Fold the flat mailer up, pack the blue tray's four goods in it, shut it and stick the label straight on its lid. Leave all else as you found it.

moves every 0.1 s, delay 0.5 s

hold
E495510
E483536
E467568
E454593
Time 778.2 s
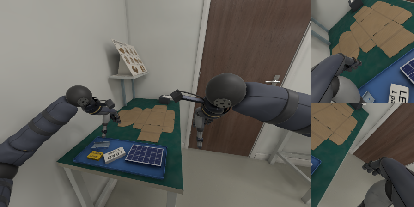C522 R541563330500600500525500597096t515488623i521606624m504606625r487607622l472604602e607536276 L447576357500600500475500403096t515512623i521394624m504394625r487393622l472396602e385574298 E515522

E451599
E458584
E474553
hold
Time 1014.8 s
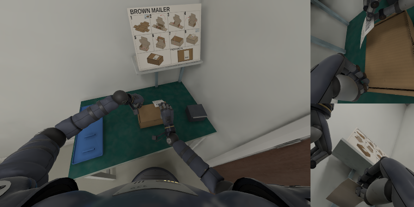C552 R507638352476524594493403523000t516541624i522552625m504552625r488548621l473550610e571632241 L471645355484598512429497430000t515457623i521447626m504450625r488449621l473448609e399601283 E500552

R500506497500502500500
R501512494500504500500 L502500501500501499500
R502515491 L515501505500504497500
R503515490499501500500 L530502510501506495500
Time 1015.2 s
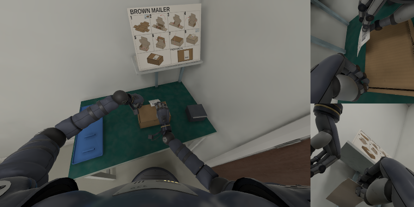C552 R503638354475524594493403523000t516541624i522552625m504553625r488548621l473550610e567633244 L471645355484598512429497430000t515457623i521447626m504450625r488449621l473448609e399601283 E500552

R503515491498501500500 L537503512501506494500
R502514493497500499500 L537504512501506493500
R501512494496500499500 L535505511501505493500
R501510495496500499500 L532508510501503494500
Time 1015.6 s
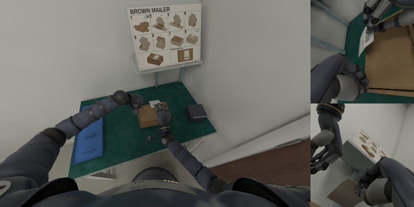C552 R503641352478524594494403523000t516541624i522552625m504553625r488548621l473550610e566633243 L472645356486598512428498431000t515457623i521447626m504450625r488449621l473448609e399601283 E500552

R500505497497500500500 L528513507500502495500
L522517505499501496500
Rt502510496m500497499 L512517502499500498500
R500500500 L503513500
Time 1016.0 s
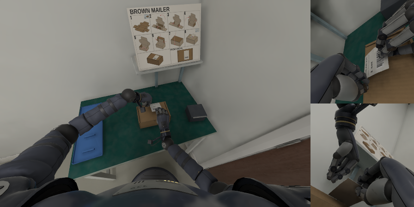C552 R504647348478527594493404527000t516541624i522552625m504553625r488548621l473550610e565633240 L488647361496599514422505438000t515457623i521447626m504450625r488449621l473448609e408603288 E500552

L499507500
Lt502483492i499511495m501505497r500501499
Rt502511496i499492497m500496498l500499500 Lt505468482i498519491m501509495r500503499
Lt507461474i497524487m501512493r501504498
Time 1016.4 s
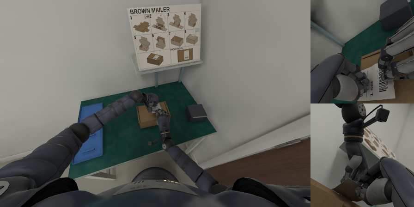C552 R504649347479531593493405530000t516541624i522552625m504553625r488548621l473550610e565633238 L499653364503599513421510439000t515457623i521447626m504450625r488449621l473448609e418606291 E500552

Rt501508498i499494498m500497499 L498504499t507463476
Rt500503499i499498499m500499499 Lt507465477r500502499
Rt500499500i500501500m500501500r500501500l500502500
Rt500498500i500502500m500502500r500503500l500503500
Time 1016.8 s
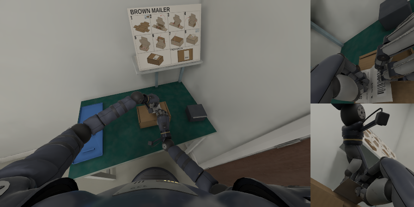C552 R504650348479531593493405530000t516541624i522552625m504553625r488548621l473550610e566633239 L500655364504599513421511439000t514455622i522448625m504450625r488450621l473448609e419607291 E500552

Rt500497500i501504500m500504500r500504500l500505500
Rt500495500i500505500m500505500r500505500l500505500 L498504499499500501500t506469480i497521489m501511494
Rt500493500i500506500m500506500r500509501l500511500 Lt504476486i498517493m500508496r500499501
Rt500492500r500509501l500509500 Lt503484491i499512495m500506497r500498501
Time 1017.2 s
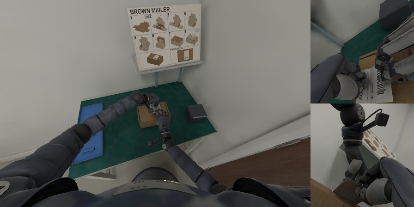C552 R504649347479531593493405530000t516541624i521552625m504553625r488548621l473549610e566633238 L500655364504599513421511439000t514451621i522449625m504450625r488454619l473448609e419607291 E500552

Rt499493500i499503500r499507501 Lt502493496i501507498m501503499r500497502
Rt499495500l499503500 Lt502502499i503503499m501500500r500497502
Rt499497501r500502500 Lt500505501i499500501m501499501
Rr500501500 Lt500504500m500499501
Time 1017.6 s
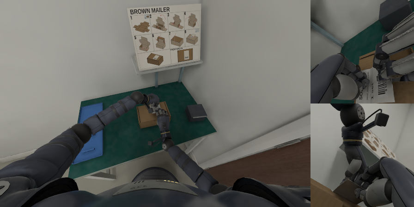C552 R504649347478531593493405530005t516537624i522557625m504557625r488552620l473555609e566633238 L500655364504599513421511439000t514450621i522449625m503450625r488454619l473448609e419607291 E500552

Li500499501
Rt499501500 Lt500501500
hold
Rt499502500
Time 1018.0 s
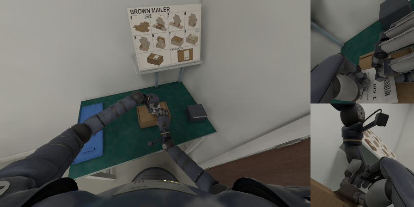C552 R504649347478531593493405530016t515529624i521560625m504561625r487560622l473563610e566633238 L500655364504599513421511439000t514454621i523449625m503450625r488451621l473448609e419607291 E500552

hold
Rt500502500
R500500502t500502500 Li500499500
hold
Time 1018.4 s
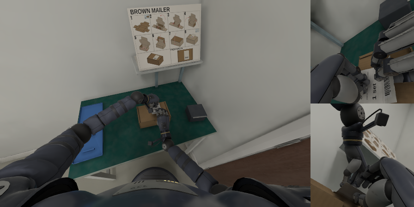C552 R504649347478531593493405530017t515529625i521561625m504561625r487561622l472564610e566633239 L500655364504599513421511439000t513457621i522449626m503450626r488450622l473448609e419607291 E500552

Lm500500499
Lm500500499
hold
R501500498t500500499e505499500 Lm500501500
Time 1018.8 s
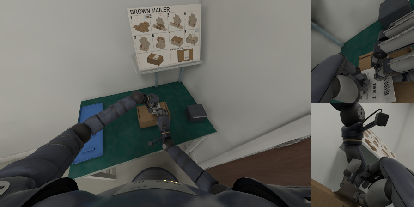C552 R504649347479531593493405530015t515531625i521561625m504561625r487561622l472564610e566633239 L500655364503599513421511439000t513457622i522449626m503450625r488450622l473448609e419607291 E500552

R502499495499499499500
R503498492
R503499488 Lm501501500
R503500486500501500500t500501501
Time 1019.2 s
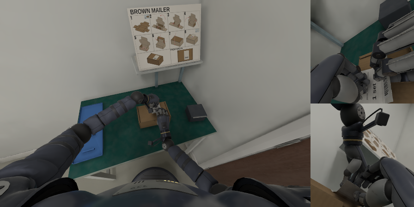C552 R504649348479531593493405530013t515532625i521561625m504561625r487561622l472564610e565633239 L500655364504599513421511439000t513456622i522449626m503450625r488450622l473448609e419607291 E500552

R504499485
R510496486499500500500 L498502499500501501500t500499500
R520490492499501500500 L498497498501501501500
R527486496 L501495491500503501500i500501500
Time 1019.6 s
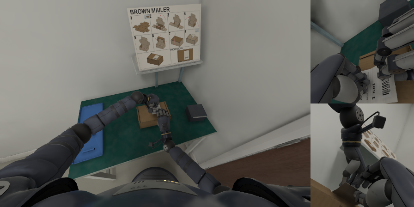C552 R505649345478532592492405531013t515532624i521561625m504561625r487561622l472564610e568633237 L500655364504599513421511439000t513456622i522449626m503450625r488450622l473448609e419607291 E500552

R529485496499501501500 L505495480498505501500m500501499e492497499
R529485496498501501500 L505500477498505501500
R529485497498500500500 L503507485499503501500
R529485497498500500500 L500509493500501501500
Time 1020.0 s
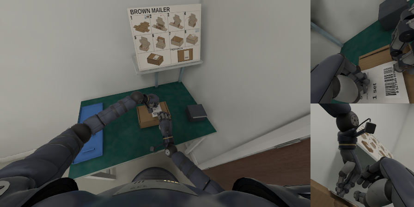C552 R508647339479532592492405532013t515533625i521561625m504561625r487561622l472564610e571632231 L500654364503599513421511440000t514456622i523448626m504450626r488450622l473448609e419607291 E500552

R530485497498500500500 L500505498
R529485497498500499500 L500500498500500500500i499501500
R528485497e522489491 L500493498501501500500
R522488497500501499500e517491494 L501490492501502500500
